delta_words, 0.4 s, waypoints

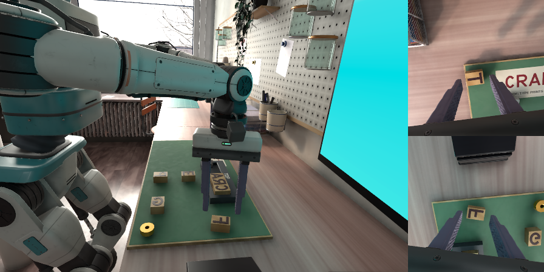R 50 298 411, 0 100 0, -99 0 11, 58. L 57 297 973, 0 100 0, 17 0 -99, 58. Base. Camera 1104, 1 32 95, 100 -4 0

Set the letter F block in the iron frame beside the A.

R right 1 down 35 away 1 tipaway 0 L right 0
